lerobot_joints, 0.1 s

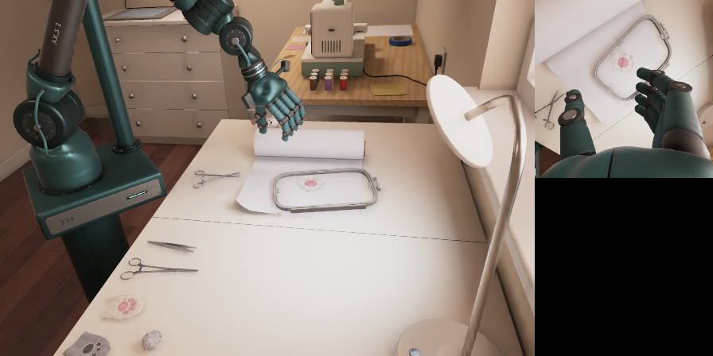R joints -57 23 116 0 19 39, 335 479 174, 21 31 -93, 92 26 29, 86, tips 0 -78 144, 35 26 146, 12 26 147, -12 26 147, -35 26 147. Camera 1150 -55 634, -73 43 -53, 54 84 -7
{"j1.pos": -56.9, "j2.pos": 23.3, "j3.pos": 115.9, "j4.pos": 0.5, "j5.pos": 19.0, "j6.pos": 39.1, "grip.pos": 68, "thumb_x.pos": 0.0, "thumb_y.pos": -78.2, "thumb_z.pos": 143.5, "index_x.pos": 34.5, "index_y.pos": 25.8, "index_z.pos": 146.4, "middle_x.pos": 11.5, "middle_y.pos": 25.9, "middle_z.pos": 146.7, "ring_x.pos": -11.5, "ring_y.pos": 25.9, "ring_z.pos": 146.7, "little_x.pos": -34.5, "little_y.pos": 26.2, "little_z.pos": 146.6}

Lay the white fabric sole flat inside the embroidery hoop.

{"done": true}
